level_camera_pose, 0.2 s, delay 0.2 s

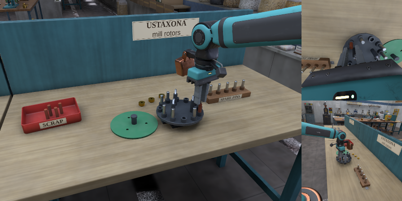R 177 390 722, -1 100 0, -81 -1 -59, 22. Base. Camera 1294, 0 48 88, 100 0 0
R544597430499600500419499441022 B500500500

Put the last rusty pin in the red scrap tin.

R545603430500600500419500441022
